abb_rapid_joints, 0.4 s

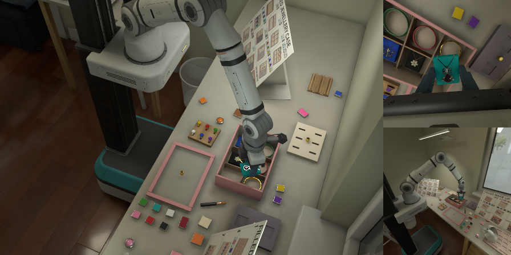R joints 27 50 94 -2 33 -59, 580 -271 119, 3 -4 -100, 55 -83 5, 47. Torso joints 581. Base. Camera 677 -993 1279, -24 55 -80, 92 39 0
MoveAbsJ [27.2,49.8,94.4,-1.9,33.3,-59.1], vmax, fine, tool0;
g_MoveTo 46.9;
Set_torso [581.1];
Set_base [0.0,0.0,0.0];

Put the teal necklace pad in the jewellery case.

MoveAbsJ [29.8,49.8,103.1,-4.6,26.2,-33.3], vmax, fine, tool0;
g_MoveTo 36.8;
Set_base [-0.2,0.0,0.0];
